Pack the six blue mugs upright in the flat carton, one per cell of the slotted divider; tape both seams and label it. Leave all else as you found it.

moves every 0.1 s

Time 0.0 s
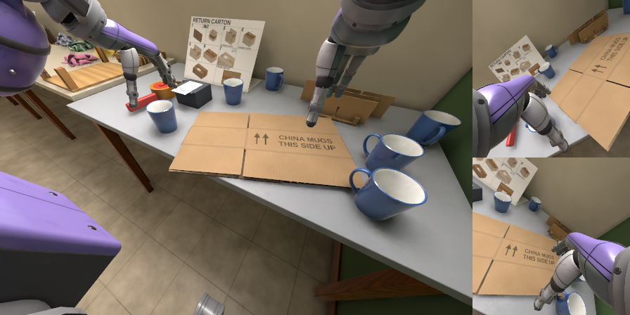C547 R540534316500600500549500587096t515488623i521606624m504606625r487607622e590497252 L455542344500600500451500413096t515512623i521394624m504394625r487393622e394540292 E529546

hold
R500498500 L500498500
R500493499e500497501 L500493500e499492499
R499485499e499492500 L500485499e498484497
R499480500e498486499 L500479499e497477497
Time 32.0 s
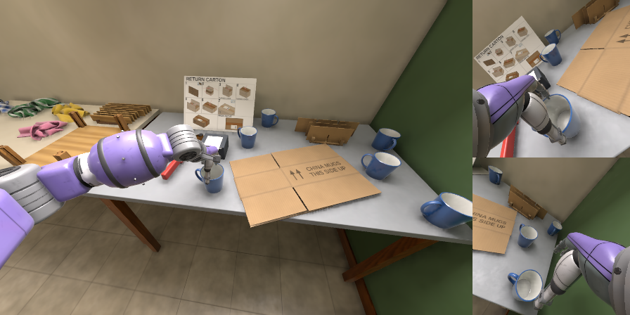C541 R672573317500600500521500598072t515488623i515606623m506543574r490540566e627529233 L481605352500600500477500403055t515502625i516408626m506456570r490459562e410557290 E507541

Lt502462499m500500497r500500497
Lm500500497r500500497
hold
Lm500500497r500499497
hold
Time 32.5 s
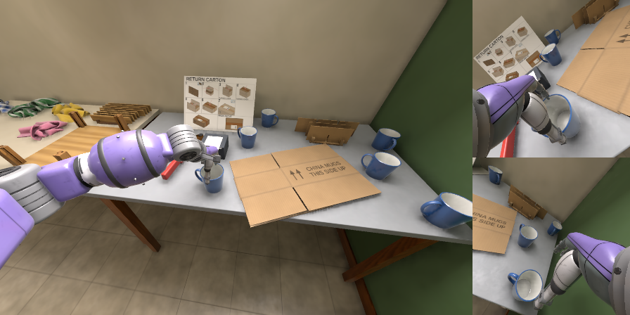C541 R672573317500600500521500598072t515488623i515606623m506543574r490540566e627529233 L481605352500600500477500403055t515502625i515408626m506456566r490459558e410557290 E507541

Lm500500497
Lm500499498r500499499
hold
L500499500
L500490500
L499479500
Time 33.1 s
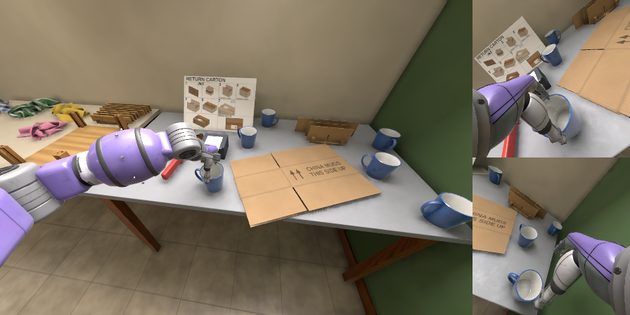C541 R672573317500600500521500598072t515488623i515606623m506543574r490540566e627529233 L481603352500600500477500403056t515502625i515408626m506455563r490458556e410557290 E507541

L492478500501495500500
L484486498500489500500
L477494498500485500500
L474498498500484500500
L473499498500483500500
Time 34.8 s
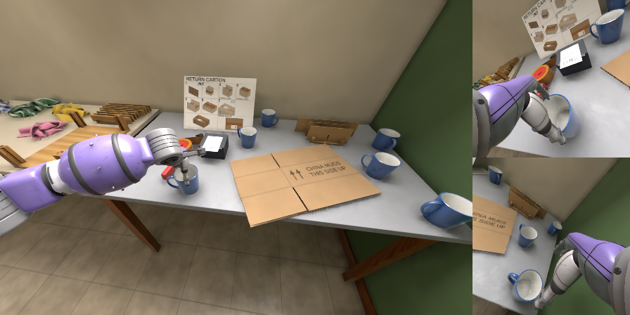C541 R672573317500600500521500598072t515488623i515606623m506543574r490540566e627529233 L458605350500600500530500404056t515502625i514408626m506455563r490457556e402556283 E507541

Lt500492501i501508501
Lt500501500i500499500
L500500499t500501500i500499500
Lt500501500i500499500
Lt500501500i500499501
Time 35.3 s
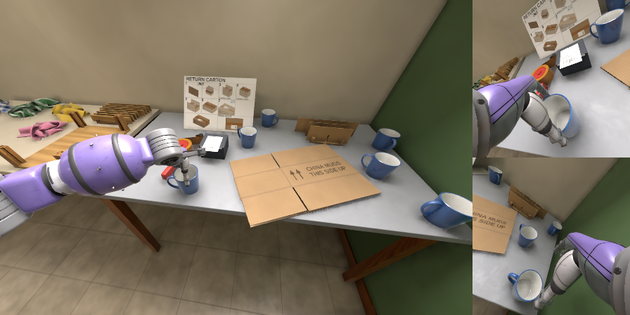C541 R672573317500600500521500598072t515488623i515606623m506543574r490540566e627529233 L458605350500600500530500404060t515505625i515404626m506455563r490457556e402556283 E507541

Lt500505499i500492499m500501502r500501502
Lt500506498i500491497m500501506r500501505
Li500492497m500502507r500501505
Lt500503499i500496499m500501507r500501505
Lm500500505r500501505
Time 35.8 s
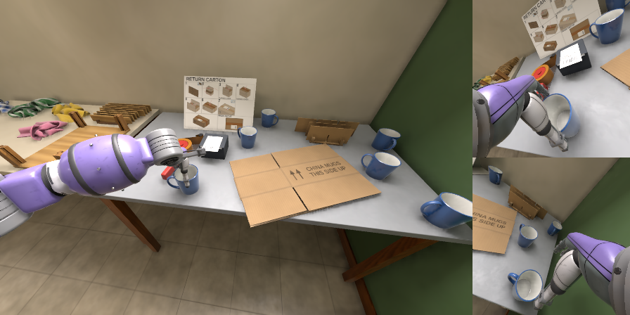C541 R672573317500600500521500598072t515488623i515606623m506543574r490540566e627529233 L458605350500600500530500404070t515511623i515395624m506457571r490458562e402556283 E507541

Lr500501504
Lm500499502r500501503
hold
Lm500500501
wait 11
L500495500
L500477500
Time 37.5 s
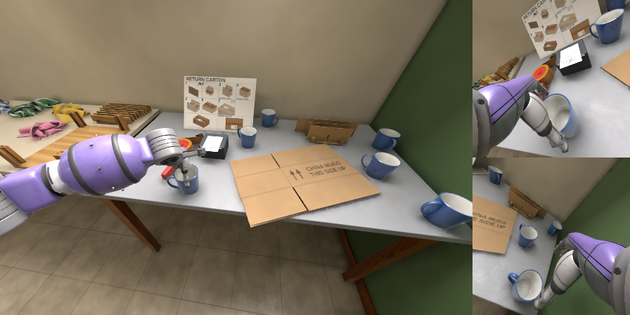C541 R672573317500600500521500598072t515488623i515606623m506543574r490540566e627529233 L458605350500600500530500404072t515512623i515394623m506457574r490460566e402556283 E507541

L500459500
L500450500
L500449500e501479508
L500450500e501477508
L500455500
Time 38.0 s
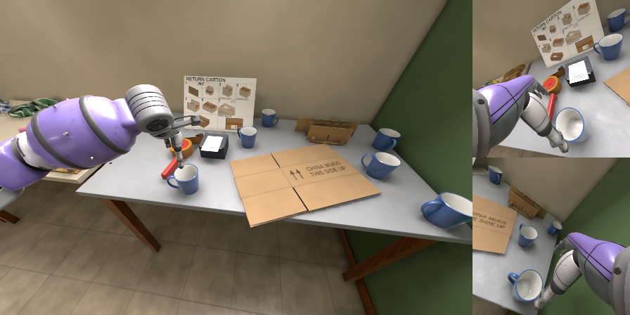C541 R672573317500600500521500598072t515488623i515606623m506543574r490540566e627529233 L458580350500600501530501404072t515512623i515394623m506457574r490460566e402546286 E507541

L500473500
hold
hold
hold
L500500500
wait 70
Li501500500m500500502
Li503500501m499497518r500502510
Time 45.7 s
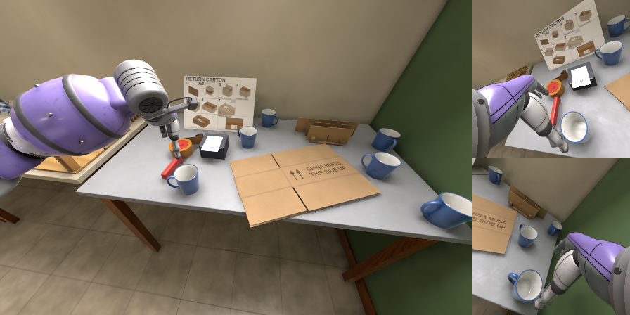C541 R672573317500600500521500598072t515488623i515606623m506543574r490540566e627529233 L458573350500600500530500404071t515512623i515394624m506457576r490460566e402543287 E507541

Li505500501m498484538r499493535
Li505500501m498452546r497467552
Lm499442531r498440543
Lm500456511r499446520
Lm500479500r499467502
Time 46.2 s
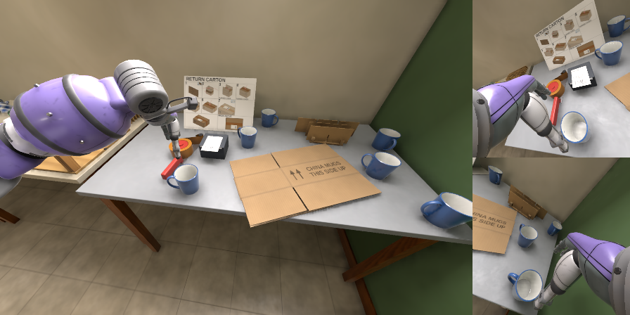C541 R672573317500600500521500598072t515488623i515606623m506543574r490540566e627529233 L458573350500600500530500404096t515512623i521396625m504398626r488403623e402543287 E507541

Lr500485498
hold
Rm500500501
Ri502500500m500501510r500499504
Ri504500500m499508529r499500523
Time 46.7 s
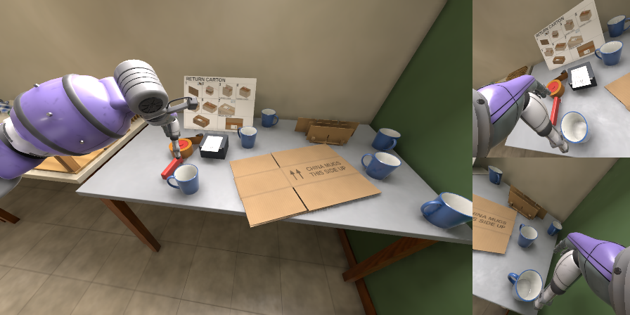C541 R672573317500600500521500598071t515488623i515606623m506543577r490540567e627529233 L458573350500600500530500404096t515512623i521396625m504394625r488394622e402543287 E507541

Ri505500501m498535546r498524549
Rm498554538r497552551
Ri502500500m499548519r498564530
Ri501500500m500529504r500539507
Rm500514500r500518498
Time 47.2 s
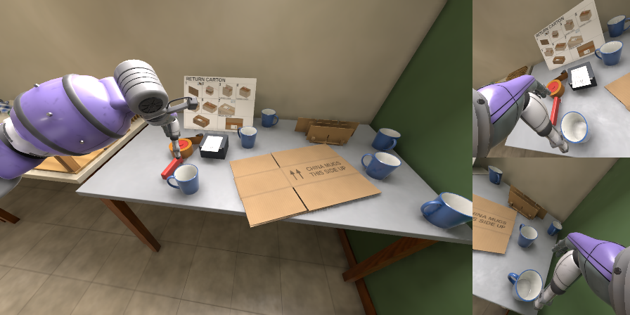C541 R672573317500600500521500598096t515488623i521606624m504601626r488600623e627529233 L458573350500600500530500404096t515512623i521396625m504394625r488394622e402543287 E507541

Rr500508498
hold
hold
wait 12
B501499501
B509497510
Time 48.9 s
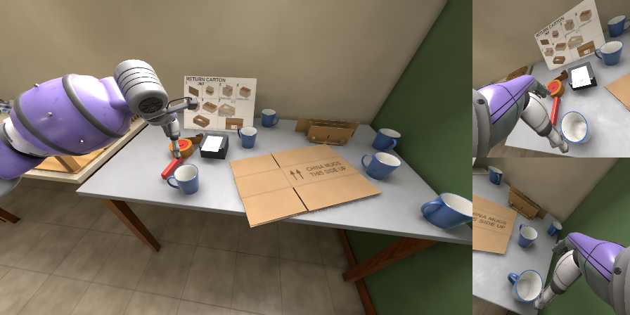C541 R672572317500600500521500598096t515488623i521606624m504606625r487607622e627529233 L458573350500600500530500404096t515512623i521396625m504394625r488394622e403543288 E507541

B522494527
B537491545
B548489557
B552488561
B550489558
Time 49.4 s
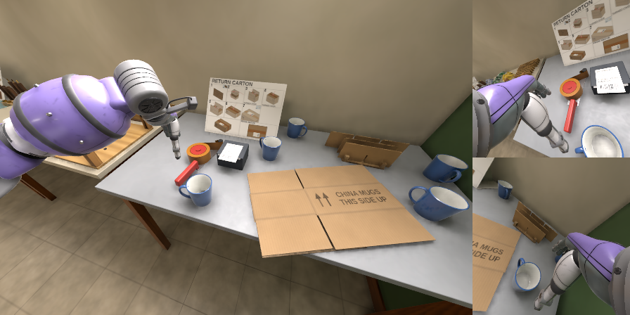C541 R672573317500600500521500598096t515488623i521606624m504606625r487607622e626529227 L458573350500600500530500404096t515512623i521396625m504394625r488394622e403543287 E507541

B540491547
B525494531
hold
hold
hold
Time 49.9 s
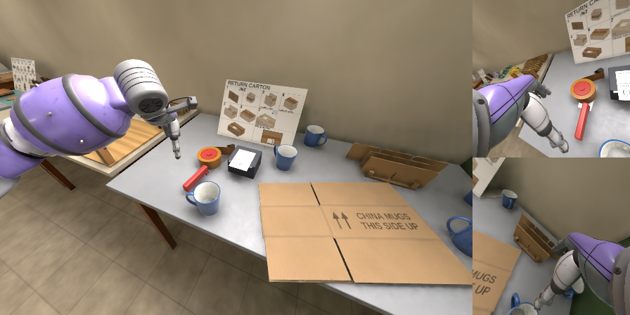C541 R672573317500600499521501598096t515488623i521606624m504606625r487607622e626529233 L458573350500600500530500404096t515512623i521396625m504394625r488394622e402543287 E507541

hold
hold
hold
hold
hold
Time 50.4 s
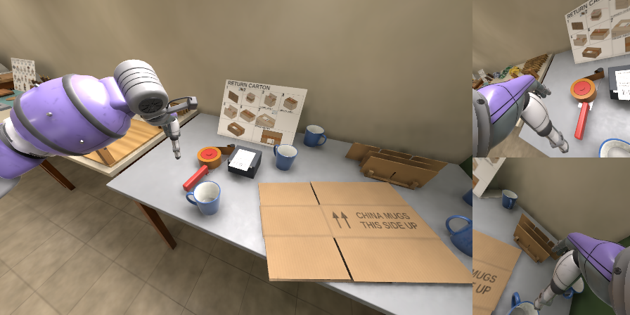C541 R672573317500600500521500598096t515488623i521606624m504606625r487607622e627529233 L458573350500600500530500404096t515512623i521396625m504394625r488394622e402543288 E507541

hold
hold
hold
hold
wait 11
R484508514t500510501i500490501m500495500r500495500
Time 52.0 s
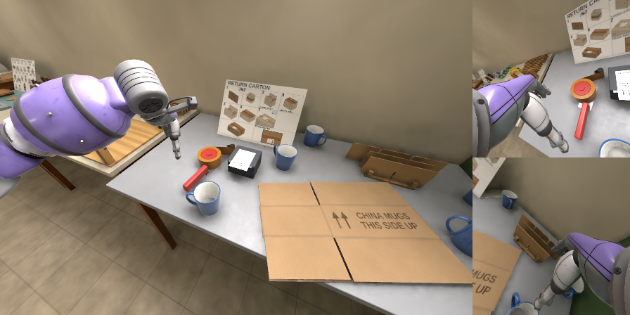C541 R672573317500600500521500598096t515488623i521606624m504606625r487607622e627529233 L458573350500600500530500404096t515512623i521396625m504394625r488394622e402543287 E507541

R469515527500499500500
R461518534t500509501m500495500r500495500
R462518533500499500500t500507500i500494500m500495500r500495500
R463518532t500507500i500493500m500495500r500495500
R463518533501499500500t500506500i500493500m500495500r500495500
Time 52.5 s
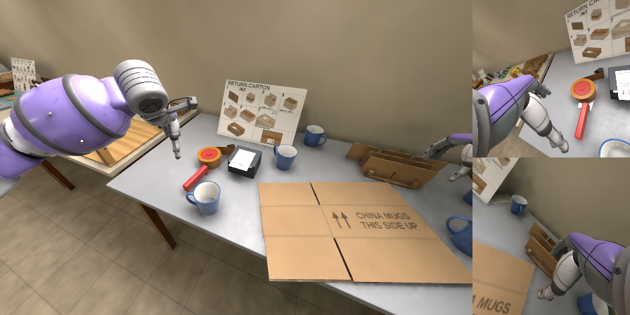C541 R652582335500600500519500598076t515503624i521591625m504597625r488598622e625531240 L458573350500600500530500404096t515512623i521396625m504394625r488394622e402543288 E507541

R462518533501498500500t500507500i500494500m500495500r500495500e492500523
R462518533t500507500i500494500m500495500r500495500e490500525
R463517533500499500500t500506500i500494500m500495500r500495500
R463519532t500505500i500494500m500495500r500495500
R462518533t500504500i500494500m500495500r500495500
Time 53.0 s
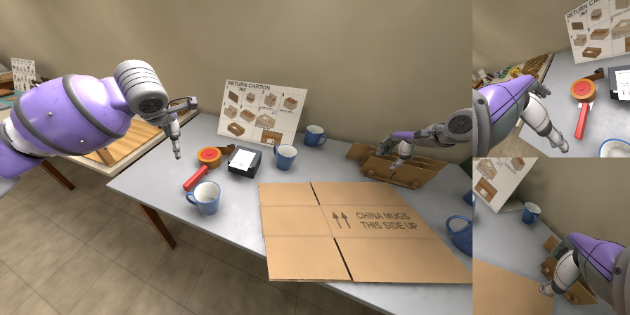C541 R631592353500600499517501599059t515512624i521581625m504589625r488590622e619533254 L458573350500600500530500404096t515512623i521396625m504394625r488394622e402543287 E507541

R465520531500499500500t500504500i500495500m500495500r500495500
R476529521t500504500i500495500m500495500r500495500
R489541510i500495500m500495500r500495500
R497549503501500500500t500503500i500496500m500495500r500495500
R500548501t500503500i500496500m500495500r500495500e490523508
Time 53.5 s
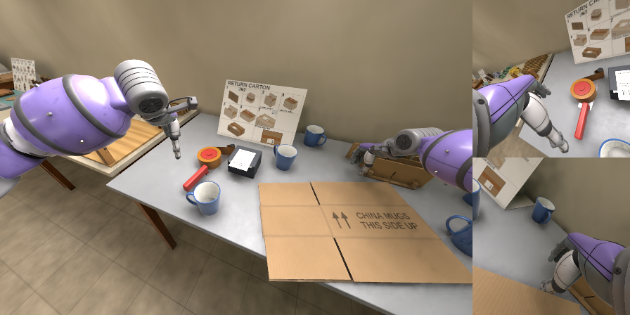C541 R623612361500600500516501599046t515517624i521574625m504582625r488582622e611542265 L458573350500600500530500404096t515512623i521396625m504394625r488394622e402543287 E507541

R500542499t500503500i500496500m500495500r500495500e490519508
R500530500t500503500i500496500m500495500r500495500
R500515500t500503500i500496500m500495500r500495500
Rt500503500i500496500m500495500r500495500
R500504500t500503500i500496500m500495500r500495500
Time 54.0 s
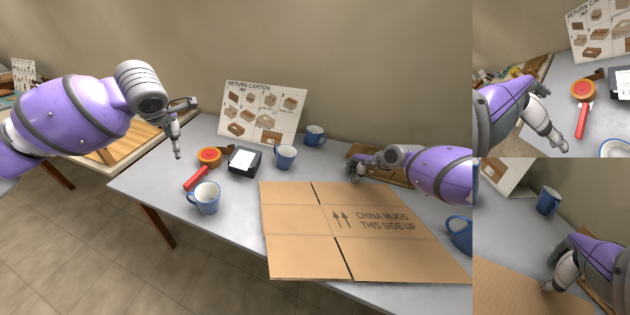C541 R623622361500600500516500599036t515520624i521568625m504574625r488574622e607548268 L458573350500600500530500404096t515512623i521396625m504394625r488394622e402543288 E507541

Rt500504500i500496500m500495500r500495500
Ri500496500m500495500r500495500
Ri500496500m500495500r500495500
R501503500t500505500i500496500m500495500r500495500
Ri500496500m500495500r500495500
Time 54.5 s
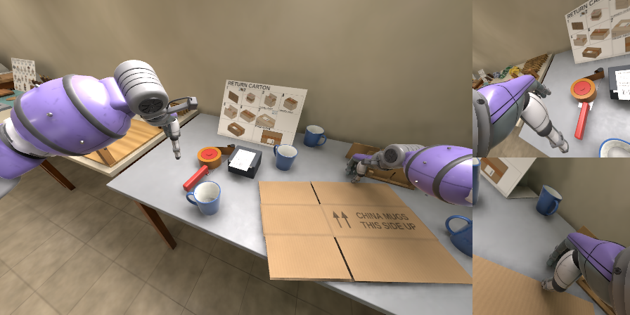C541 R623622361500600499516501599028t515520624i521561625m504566625r488566622e607548268 L458573350500600500530500404096t515512623i521396625m504394625r488394622e402543288 E507541

R501502500t500506500i500496500m500495500r500495500
Rt500507500i500496500m500495500r500495500
Rt500507500i500496500m500495500r500495500
Rt500508499i500496500m500495500r500495500
R500502501t500509499i500495500m500495500r500495500
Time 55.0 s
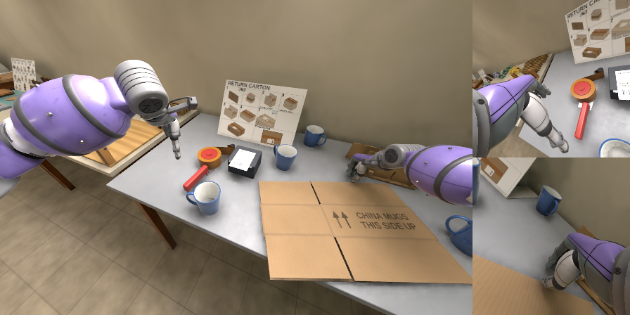C541 R623622361500600500516500599017t515524625i521555625m504558625r488558622e607548268 L458573350500600500530500404096t515512623i521396625m504394625r488394622e402543288 E507541

Rt500509499i500495500m500495500r500495500
R500501501t500507500i500496500m500495500r500495500
Rt500505500m500495500r500495500
R500500500t500505500
R500502500t500505500
